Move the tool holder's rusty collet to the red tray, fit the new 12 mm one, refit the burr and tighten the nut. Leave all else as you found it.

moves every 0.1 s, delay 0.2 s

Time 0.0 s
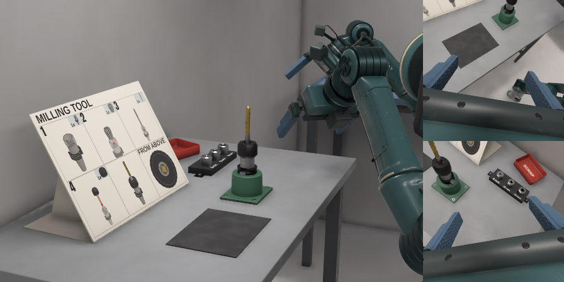C517 R559601693426567496465467588110e652618694 L550592555472567569594503535110e583609469

hold
R500497500 L500497500
R500490500e500490501 L500490500e499490500
R500482500e500482500 L500482500e499482500
R500477500e499478500 L500477500e500478500
R500478500e499478500 L500478500e500478500
R500483500e502481498 L500483500e502481499
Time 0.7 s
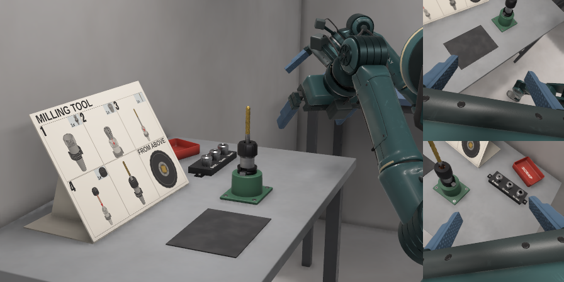C517 R559595693426567496465466588110e652614694 L550587555472567569594503535110e583605469

R500491500e502489498 L500491500e503489499
hold
hold
hold
hold
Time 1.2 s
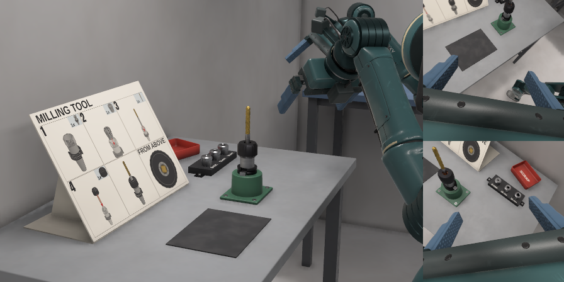C517 R559590693426567496465467588110e652606694 L550581555472567569594503535110e583598469

hold
B501497497
B504492489
B508486480
B511479471
B513473464
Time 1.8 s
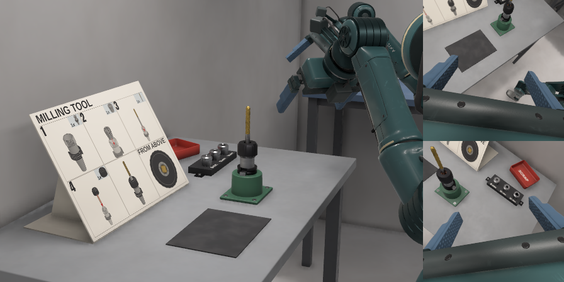C517 R560589695426567498467466588110e653607695 L549580557473567569594503533110e581598471

B515469458
B516466455
B517464453
B517464452
B516466453
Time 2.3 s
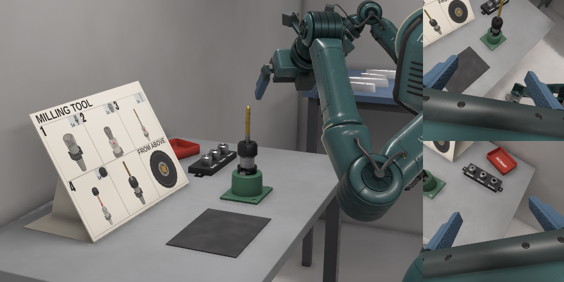C517 R571589721426567507479467592110e662607707 L541581586483567572598503520110e561598495

B515468456
B514471461
B512476467
B509482475
B506489484
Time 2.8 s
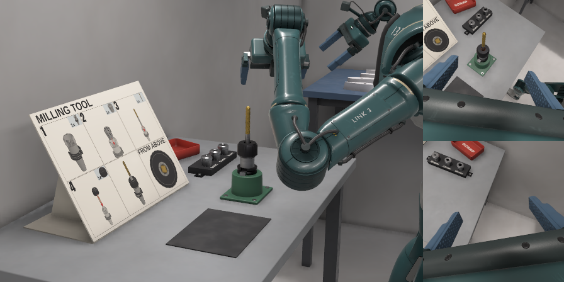C517 R588590749428567519494467594110e676607721 L536581621495567574600503504110e541598528

B503495493
hold
hold
hold
hold
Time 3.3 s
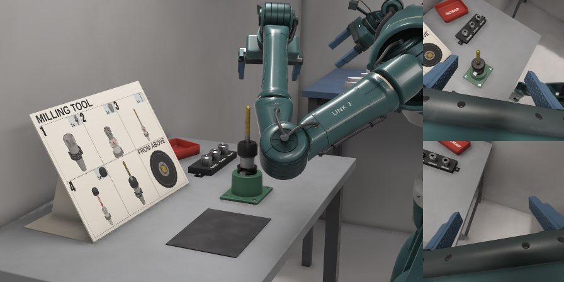C517 R595590758430567523499467594110e681607725 L536581632499567574600503498110e536598539

hold
L498503504498506500465
L496507508496513500500
L493513514494522500500
L490517518492529500500
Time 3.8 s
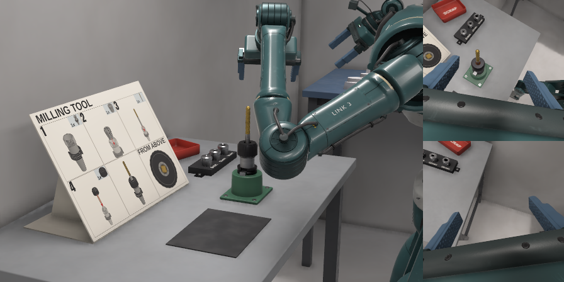C517 R595589757430567523499467594110e681607725 L535581633503569573600503493102e536598540

L487518520491533502500
L486518521492534503500e485483539
L485518521492533504500e484471535
L484517520493531505500e485464532
L486513516495525505500e490468525
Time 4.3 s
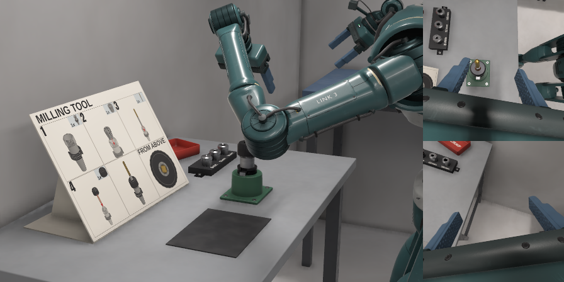C517 R595590757430567523499467594110e681607725 L529590643537578550580500441075e529594556

L490509511497517504500e494476519
L495504506499509503500
hold
hold
hold
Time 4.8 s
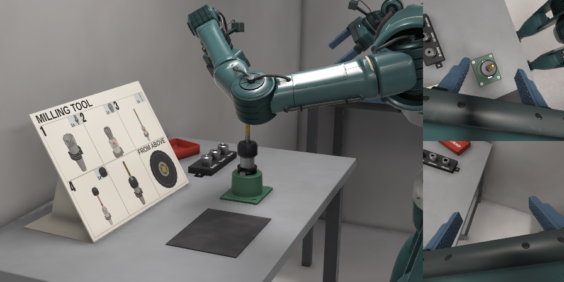C517 R595589757430567523499467594110e681606725 L524595650545584530556500417075e524580569

L499508501500509500497e499493503
L500516502499520500500e498485512
L501525503499532501500e499481523
L501532503500541502500e501477532
L502536502500545502500e504477539
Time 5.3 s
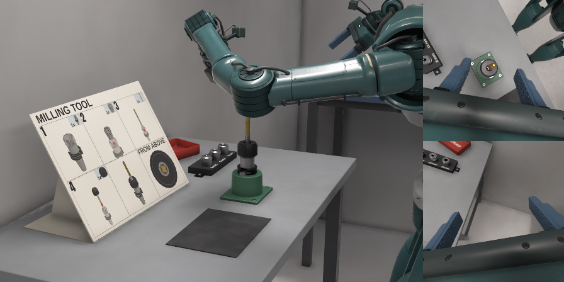C517 R595589757430567523499467594110e681607725 L524600650550584521539500408072e524577571

L502535501500546502500e508482542
L502534500501545502500e510489541
L502534499501543502500e511499536
L502531498501537502500
L502526497500529501500
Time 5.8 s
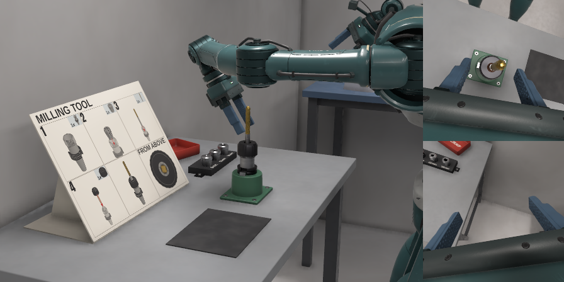C517 R595590757430567523499467594110e681607725 L526619651547586479459500409072e527567591

L502519497500519500500
L502514498500511500500
L501507499500505500500
hold
hold
